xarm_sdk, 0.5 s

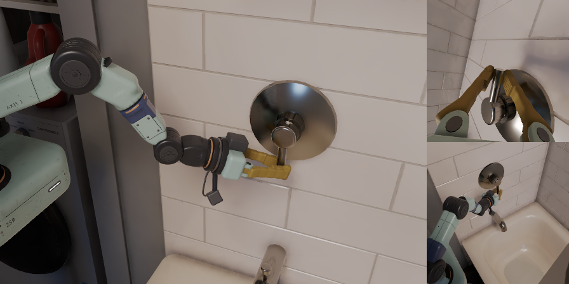R 524 292 905, 81 50 -31, -53 84 -4, 16. Camera 656 -381 1366, -32 80 -51, 93 38 1
arm.set_servo_cartesian([524.1, 292.4, 905.3, -172.7, 71.7, -140.7])
arm.set_gripper_position(135)

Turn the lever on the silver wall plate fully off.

arm.set_servo_cartesian([523.2, 293.0, 905.6, -172.7, 71.8, -140.6])
arm.set_gripper_position(0)
